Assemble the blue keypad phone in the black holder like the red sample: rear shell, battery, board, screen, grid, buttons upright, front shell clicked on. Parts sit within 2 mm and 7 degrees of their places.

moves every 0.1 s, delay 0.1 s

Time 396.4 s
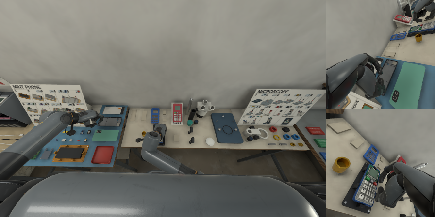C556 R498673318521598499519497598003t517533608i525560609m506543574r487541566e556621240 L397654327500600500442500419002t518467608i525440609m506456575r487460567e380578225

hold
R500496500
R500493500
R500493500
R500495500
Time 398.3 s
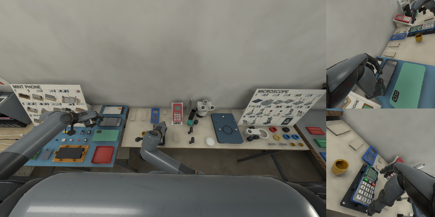C556 R499670318521598499519497598096t517488622i529606624m506604625r487540567e555621239 L397654327500600500442500419002t518467608i525440609m506456575r487460567e380578225

R500497502501498501500t500511502i499492501m500490500
R499494505501494501500i499488501m500488500
R496495510500487501500t500506500i499494500m500491500e513499510
R494498515500481502500t500503500i500496500e518498516
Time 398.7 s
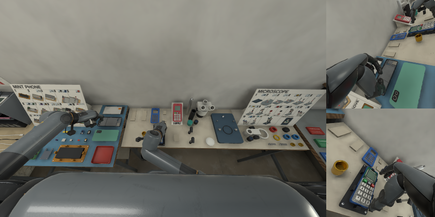C556 R498669319520598501515496599084t517497624i528598625m506598625r487540567e557621240 L398654327500600500442500419002t518467608i525440609m506456575r487460567e380578225

R494499519500477503500t500503500e525496521
R493500520499475504500t500514501i499492501m500493500r500500498e526495524
R493500521499474504500t500502500i500499500m500499500r500499500
R493500522499473504500t500510500i500495500m500494499r500500498
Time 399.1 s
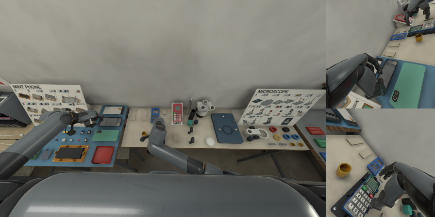C556 R495668327516599506483497598074t517502624i528593625m506593625r487540566e566620249 L397654327500600500442500419002t518467608i525440609m506456575r487460567e380578225

R492500521498473503500t500493499i500502499m500503500r500500501
R492500522498473503500
R492500522498474503500
R493500522497474503500
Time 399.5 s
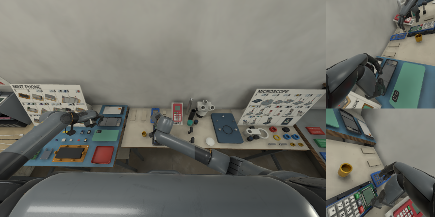C556 R492668337509599509445498583072t517504624i528591625m506592625r487540566e574615261 L397654327500600500442500419002t518467608i525440609m506456575r487460567e380578225

R493500522497474503500i500501500
R493500522497474503500
R493501522497473502500
R494503523497473502500
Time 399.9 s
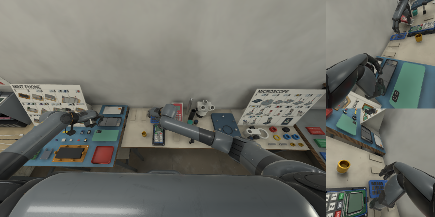C556 R488668345503600507420498559076t517500624i528593624m506593625r487540566e578605278 L397654327500600500442500419002t518467608i525440609m506456575r487460567e380578225

R494505525496474501500
R495508526496475501500
R497513523497479501500
R499518519498483501500
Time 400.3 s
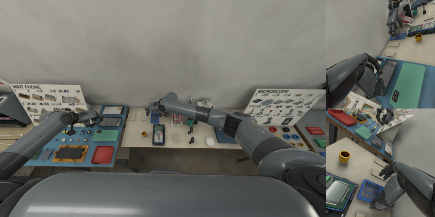C556 R485671357499600502402499519076t517500624i528593624m506593625r487540566e569591296 L397654327500600500442500419002t518467608i525440609m506456575r487460567e380578225

R500517510499490500500e460495506
R500513504500496500500e475496502
R501508501
R501503500
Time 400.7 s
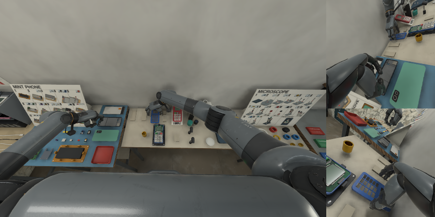C556 R485678362498600500400498502076t517500624i528593624m506593625r487540566e553589300 L398654327500600500442500419002t517467608i525440609m506456575r487460567e380578225

hold
hold
hold
R501502499
R502504499
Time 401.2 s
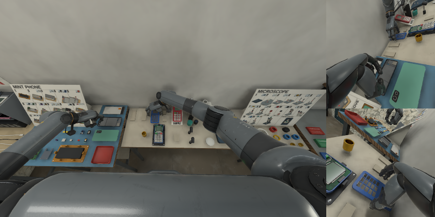C556 R485679362498600500400498502076t517500624i528593624m506593625r487540566e552589300 L397654327500600500442500419002t518467608i525440609m506456575r487460567e380578225

R501506500
R500507500
R500507500
R500507501
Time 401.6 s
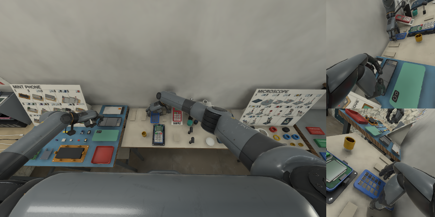C556 R485681362498600500400498502076t517500624i528593624m506593625r487540566e550590299 L397654327500600500442500419002t517467608i525440609m506456575r487460567e380578225

R501507503
R500508501
R500500500
R502499498t499502500
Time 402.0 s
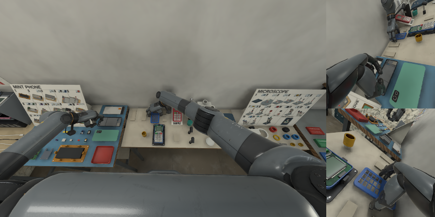C556 R485684363498600500400498502078t518499623i528593624m506593625r487540566e541588299 L397654327500600500442500419002t517467608i525440609m506456575r487460567e380578225

hold
hold
hold
R499500499
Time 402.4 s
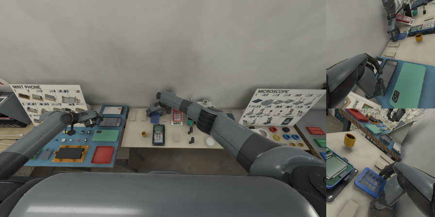C556 R485684362498600500400498502076t517500623i528593624m506593625r487540566e545589298 L397654327500600500442500419002t518467608i525440609m506456575r487460567e379578225

hold
R500500499
hold
hold
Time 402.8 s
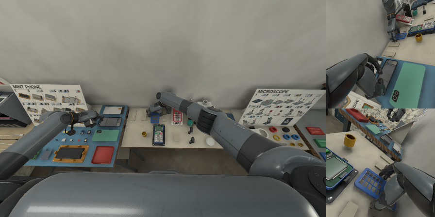C556 R486684362498600500400498502076t517500623i528593624m506593625r487540566e546590298 L398654327500600500442500419002t518467608i525440609m506456575r487460567e380578225

hold
hold
R499500501t500505500i500495500m500496500
Rt500511500i499490500m500491500
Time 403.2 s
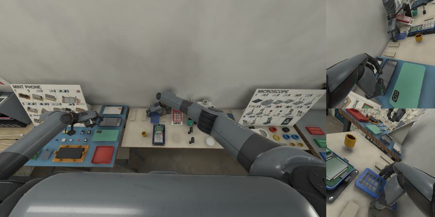C556 R486684362498600500400498502076t517500623i528593624m506593625r487540566e546590298 L398654327500600500442500419002t518467608i525440609m506456575r487460567e380578225

R500499501t500514500i499487500m500488500
Rt500512500i499489500m500488500
R500500500t500506500i500498500m500499499
Rt501514500i500495500m500497499r500500497
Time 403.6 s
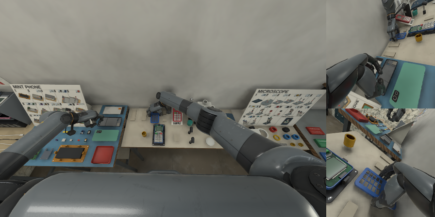C556 R485683362498600500400498502062t517506623i527585625m506585625r487540566e545589299 L397654327500600500442500419002t518467608i525440609m506456575r487460567e380578225

Rt501521499i500493500m500495498
R500499500i499491500m500493499r500500497
R500498500t502520499i499489500m500491499r500500497
R500497500m500490499r500500497
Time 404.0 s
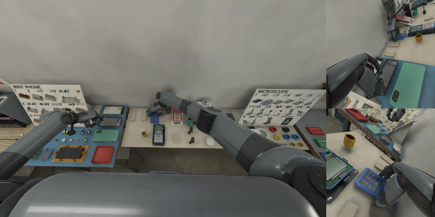C556 R485683362498600500400498502062t516508624i527586625m506586624r487540564e545589299 L397654327500600500442500419002t517467608i525440609m506456575r487460567e380578225

R500495500t502519498
R499492499i499489499r500500497
R499489497
R498482490
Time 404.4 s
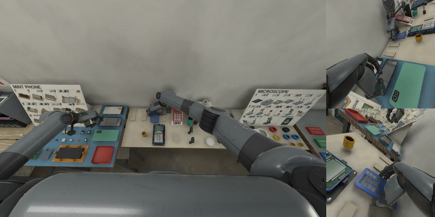C556 R485681362498600500400498502061t516508624i527585625m506586625r487540560e549590299 L398654327500600500442500419002t518467608i525440609m506456575r487460567e380578225

R498476481r500501498
R502480470
R507488460
R510494456499499500500r500501499e541499489
